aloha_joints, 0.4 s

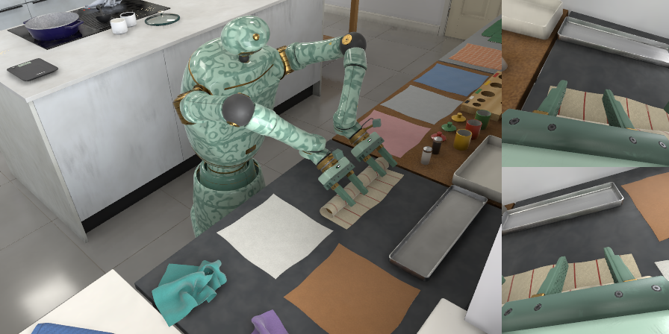R joints 134 13 -137 99 -159 62 103, 719 -94 838, 85 0 -53, 0 -100 0, 60. L joints 135 12 -138 99 -159 62 104, 715 92 838, 85 0 -53, 0 -100 0, 60. Torso joints 142. Base. Camera 1233 -1026 1734, -58 55 -60, 72 69 -6
[2.354, 0.206, -2.401, 1.735, -2.771, 1.082, 1.821, 0.54, 2.342, 0.220, -2.389, 1.719, -2.770, 1.074, 1.793, 0.55, 0.142, 0.000, 0.000, 0.000]

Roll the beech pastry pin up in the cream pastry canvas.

[2.411, 0.211, -2.411, 1.873, -2.804, 1.166, 1.869, 0.54, 2.396, 0.232, -2.396, 1.860, -2.809, 1.162, 1.833, 0.55, 0.142, 0.000, 0.000, 0.000]
